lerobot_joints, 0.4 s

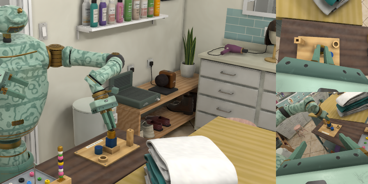R joints 59 42 -31 143 -130 81 2, 399 -53 271, 38 82 -43, 88 -47 -12, 110. L joints 98 47 -90 103 -147 90 41, 608 239 121, 53 7 -85, 13 -99 0, 13. Torso joints 289. Camera 1917 -620 822, -75 57 -33, 59 80 4
{"right_j1.pos": 59.4, "right_j2.pos": 42.2, "right_j3.pos": -30.6, "right_j4.pos": 142.8, "right_j5.pos": -129.6, "right_j6.pos": 81.0, "right_j7.pos": 2.0, "right_grip.pos": 100, "left_j1.pos": 98.1, "left_j2.pos": 46.6, "left_j3.pos": -90.3, "left_j4.pos": 103.0, "left_j5.pos": -147.2, "left_j6.pos": 90.1, "left_j7.pos": 41.2, "left_grip.pos": 12, "t1.pos": 289.0}

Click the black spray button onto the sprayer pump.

{"right_j1.pos": 59.2, "right_j2.pos": 42.2, "right_j3.pos": -30.6, "right_j4.pos": 142.8, "right_j5.pos": -129.7, "right_j6.pos": 80.9, "right_j7.pos": 1.9, "right_grip.pos": 100, "left_j1.pos": 98.0, "left_j2.pos": 46.7, "left_j3.pos": -90.4, "left_j4.pos": 103.5, "left_j5.pos": -147.9, "left_j6.pos": 89.9, "left_j7.pos": 41.7, "left_grip.pos": 25, "t1.pos": 289.2}
